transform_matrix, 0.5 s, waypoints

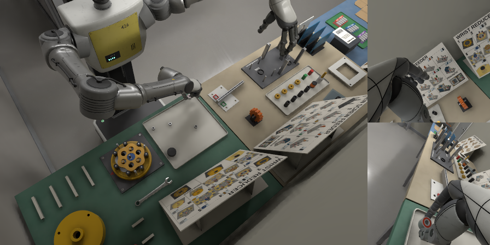R 431 172 45, 0 0 -100, 23 97 0, 10, tips 15 31 134, 17 66 136, 7 48 75, -11 43 66. L 591 382 404, 0 0 -100, -100 0 0, 104, tips 9 10 133, 25 -112 135, 7 -113 135, -11 -113 131. Base. Camera 915 -279 1025, -35 31 -88, 60 80 4
right matrix: -0.974 0.226 0.002 0.431 0.226 0.974 0.001 0.172 -0.002 0.001 -1.000 0.045; gripper: 0.010; thumb: 0.015 0.031 0.134; index: 0.017 0.066 0.136; middle: 0.007 0.048 0.075; ring: -0.011 0.043 0.066
left matrix: 0.000 -1.000 -0.002 0.591 -1.000 0.000 -0.001 0.382 0.001 0.002 -1.000 0.404; gripper: 0.104; thumb: 0.009 0.010 0.133; index: 0.025 -0.112 0.135; middle: 0.007 -0.113 0.135; ring: -0.011 -0.113 0.131
base: 0.000 0.000 0.000

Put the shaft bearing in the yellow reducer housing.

right matrix: -0.920 0.393 0.000 0.444 0.393 0.920 -0.002 0.119 -0.001 -0.002 -1.000 0.108; gripper: 0.000; thumb: 0.016 0.045 0.130; index: 0.019 0.054 0.131; middle: 0.007 0.048 0.069; ring: -0.011 0.045 0.062
left matrix: 0.000 -1.000 -0.002 0.591 -1.000 0.000 0.001 0.382 -0.001 0.002 -1.000 0.405
